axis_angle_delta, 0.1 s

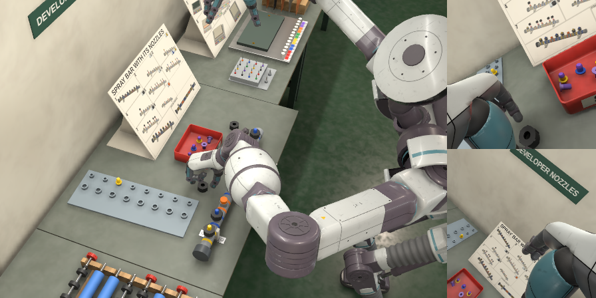R 682 -195 501, 0 0 -100, 100 0 0, 119, tips 21 -14 152, 30 130 154, 6 130 155. L 734 65 41, 0 0 -100, -100 8 0, 29, tips 21 -24 153, 22 -92 155, 9 -55 93. Base. Camera 605 1161 1398, 4 -68 -73, -99 -10 4

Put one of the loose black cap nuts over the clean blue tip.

right position: 0.0 0.0 0.0; thumb: 0.0 0.0 0.0; index: 0.0 0.0 0.0
left position: 0.0 -0.1 -1.5; rotation: -0.19 -0.98 0.08 0.1; gripper: 2.9; thumb: 0.0 0.0 0.0; index: 0.0 0.0 0.0; middle: 0.0 0.0 0.0
base: 0.0 0.0 0.0
